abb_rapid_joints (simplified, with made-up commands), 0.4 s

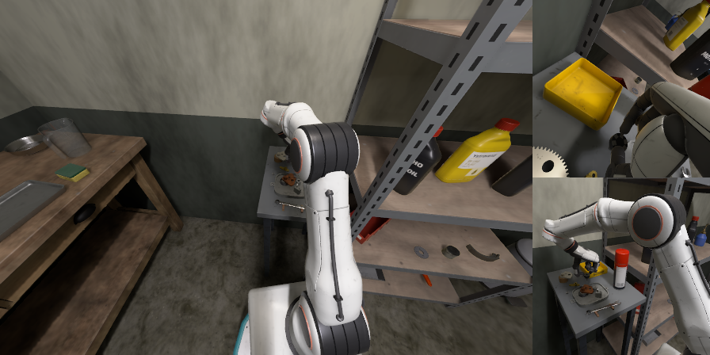R joints -3 29 82 -66 100 86, 654 -98 54, 1 0 -100, -25 -97 0, 14, tips 24 41 155, 25 88 157, 9 64 89, -15 60 80, -31 59 72. Torso joints 477. Base. Camera 24 146 616, 70 -9 -70, -13 -99 0
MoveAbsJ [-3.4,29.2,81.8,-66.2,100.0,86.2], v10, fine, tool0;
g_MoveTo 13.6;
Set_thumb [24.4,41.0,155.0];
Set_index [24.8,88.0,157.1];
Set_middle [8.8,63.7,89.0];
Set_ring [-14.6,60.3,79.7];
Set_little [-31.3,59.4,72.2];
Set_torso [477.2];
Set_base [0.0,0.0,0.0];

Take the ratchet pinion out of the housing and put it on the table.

MoveAbsJ [-3.5,30.0,83.4,-65.1,96.9,89.4], v50, fine, tool0;
g_MoveTo 0.0;
Set_thumb [24.5,49.5,151.6];
Set_index [26.1,79.5,153.4];
Set_middle [8.8,63.7,88.9];
Set_ring [-14.8,60.7,79.2];
Set_little [-30.7,59.3,72.2];
Set_base [0.0,0.1,0.0];
